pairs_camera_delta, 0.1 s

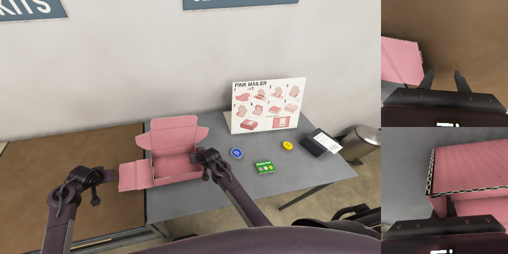R 28 154 837, -23 15 96, -96 9 -25, 10. L -382 239 737, -9 33 94, -97 18 -15, 50. Base. Head -12 50. Camera 771, 0 -64 -77

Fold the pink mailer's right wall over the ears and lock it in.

R: position x=+0 y=+3 z=+3 rotation rx=+0.2 ry=-0.1 rz=+0.2 grip=-1 | L: position x=+1 y=+0 z=+1 | base forward=+0 left=+0 turn_left=+0.0
